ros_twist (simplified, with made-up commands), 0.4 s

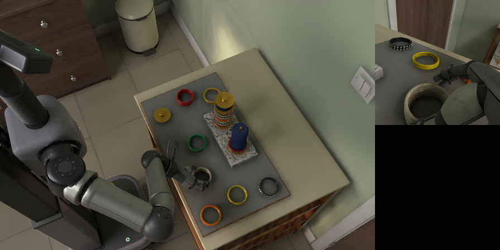R 447 -198 846, 66 8 -74, 20 -98 7, 65, tips 13 1 105, 20 78 106, 5 78 106, -8 34 53. Base. Camera 272 -633 2117, 15 45 -88, 92 -39 -5

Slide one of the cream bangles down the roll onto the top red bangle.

twist: {linear: {x: 0.014, y: 0.003, z: 0.056}, angular: {x: 0.00, y: 0.00, z: 0.01}}
gripper: {position: 0.049}
thumb: {thumb_x: 0.000, thumb_y: 0.000, thumb_z: 0.000}
index: {index_x: 0.000, index_y: 0.000, index_z: 0.000}
middle: {middle_x: 0.000, middle_y: -0.002, middle_z: -0.002}
ring: {ring_x: 0.000, ring_y: 0.000, ring_z: -0.004}
cmd_vel: {linear: {x: 0.000, y: 0.000}, angular: {z: 0.000}}
